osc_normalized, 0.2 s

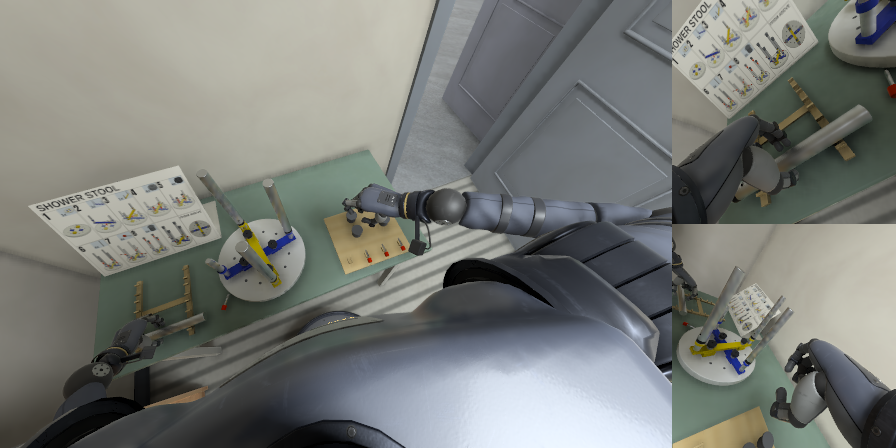R 371 -173 303, 28 30 -91, 62 67 41, 14, tips 17 26 106, 17 67 107, 6 44 74, -10 40 66, -22 39 59. L 327 491 39, 0 0 -100, -100 -3 0, 37, tips 15 -21 125, 24 -72 125, 6 -73 126, -10 -40 66, -21 -39 59. Base. Head -20 62. Camera 111 -22 820, 44 -16 -88, -34 -94 0

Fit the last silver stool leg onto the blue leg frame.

[0.000, 0.000, 0.000, 0.000, 0.000, 0.000, 0.70, 0.000, 0.000, 0.000, 0.000, 0.000, 0.000, 0.000, 0.000, 0.000, 0.000, 0.000, 0.000, 0.000, 0.000, 0.000, 0.001, 0.000, -0.036, 0.000, 0.000, 0.000, 0.24, 0.000, 0.000, 0.000, 0.000, 0.000, 0.000, 0.000, 0.000, 0.000, 0.000, 0.000, 0.000, 0.000, 0.000, 0.000, 0.000, 0.000, 0.000, 0.000, 0.000]
